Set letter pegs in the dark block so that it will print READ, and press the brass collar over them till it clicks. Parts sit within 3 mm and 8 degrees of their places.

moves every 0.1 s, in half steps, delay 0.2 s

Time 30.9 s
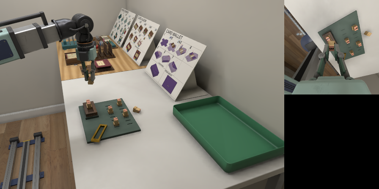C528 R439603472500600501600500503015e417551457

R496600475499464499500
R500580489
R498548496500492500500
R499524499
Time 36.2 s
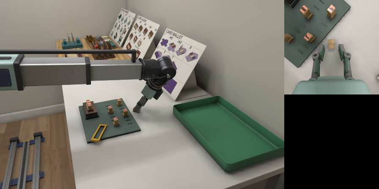C528 R493635468455586523545499589042e495584449

R500510500
hold
hold
hold
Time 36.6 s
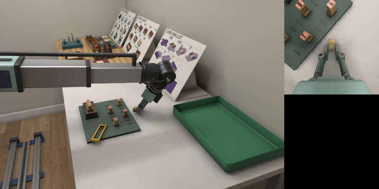C528 R493637469455586524545499589019e495585449

hold
R497478503491500492500
R495456509480502481500
R483442528458502460500
R472446545438504440500
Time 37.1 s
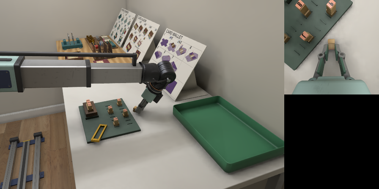C528 R493636469457587522545500589019e493582451

R465464561425506422500
R463476566422508411500
R464484568423508404500
R464488568427506396500
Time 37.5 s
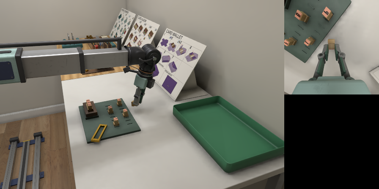C528 R489629475486599492550514586019e470571473

R464492571433504393500
R463498572438500390500
R463506572448498397500
R466518566456494407500
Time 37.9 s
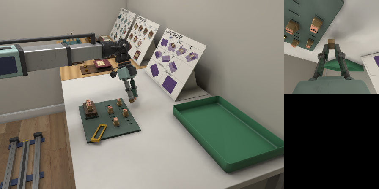C528 R484628485536581454562516577019e440581499

R474528552468494429500
R483536533478494450500
R492528517489498471500
R496518507494498486500
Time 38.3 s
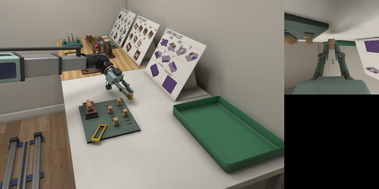C528 R479631495568543441565503576019e422602512

hold
hold
R500500500500500500500
R500500500
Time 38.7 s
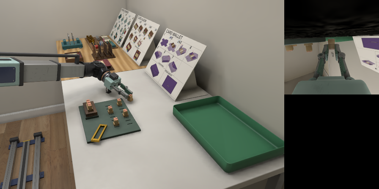C528 R478633496572534440564500577019e421607513

hold
R500506500
R501510499501500501500
R501512499
R500512500
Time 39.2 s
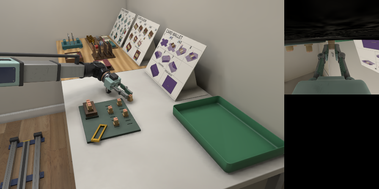C528 R478634496572535440564500577019e421607513

hold
hold
R500504500500500500514
hold
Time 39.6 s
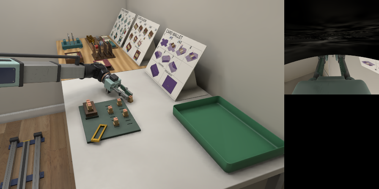C528 R478635496572535440564500577019e421608513

hold
hold
R500494500503502500500
R500476500507502501500
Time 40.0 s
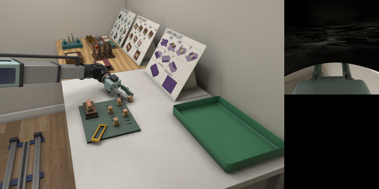C528 R478636496572535440564500577033e421609513

R500456500518506501504
R499452499545518501500
R499458499575532502500
R499468499595548504500
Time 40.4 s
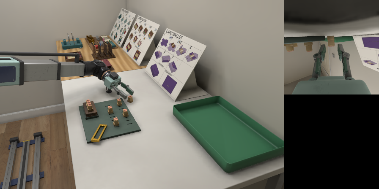C528 R478631496570541441567493574037e422601512

R499472501604558506500
R500476503601566509500
R501478501597574514500
R503480497591580519500
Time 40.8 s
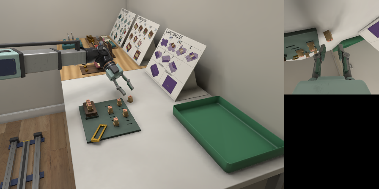C528 R478626496553571454584464540037e430583505

R505482494584584524500
R508488491576588530500
R511496488569588534500
R511502488558580535500
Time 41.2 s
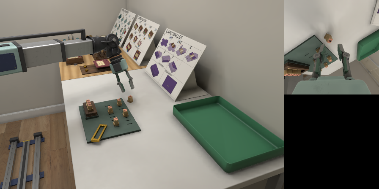C528 R478623495527593475593468482037e443569494

R511506488545566531500
R507512493529546524500
R506514497518530516500
R501514499
